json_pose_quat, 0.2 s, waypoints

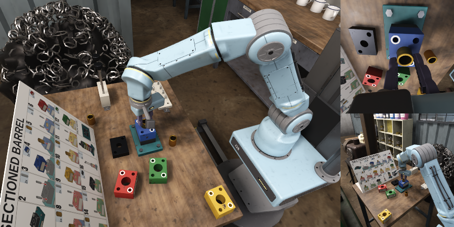R 582 -130 105, 0 0 -100, -97 -25 0, 27. Base. Camera 702 363 667, -29 -64 -72, -93 35 7
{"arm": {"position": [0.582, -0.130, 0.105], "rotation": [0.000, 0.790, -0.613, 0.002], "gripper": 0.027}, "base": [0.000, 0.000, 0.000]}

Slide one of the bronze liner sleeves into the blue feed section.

{"arm": {"position": [0.582, -0.130, 0.100], "gripper": 0.000}}
